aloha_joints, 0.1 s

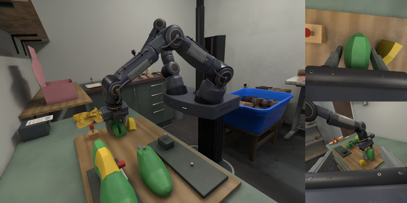R joints 4 -2 -29 135 77 72 43, 369 -176 286, 58 81 -7, 81 -58 -10, 110. L joints -21 63 -25 63 25 60 85, 610 45 44, 0 -34 -94, -100 1 0, 63. Torso joints 495. Base. Camera 771 671 356, -49 -81 -31, -84 54 -9
[-0.366, 1.092, -0.436, 1.091, 0.442, 1.048, 1.477, 0.57, 0.071, -0.042, -0.510, 2.359, 1.344, 1.263, 0.755, 1.00, 0.495, 0.000, 0.000, 0.000]

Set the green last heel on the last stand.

[-0.366, 1.092, -0.436, 1.091, 0.442, 1.049, 1.478, 0.38, 0.071, -0.041, -0.510, 2.359, 1.344, 1.263, 0.755, 1.00, 0.495, 0.000, 0.000, 0.000]
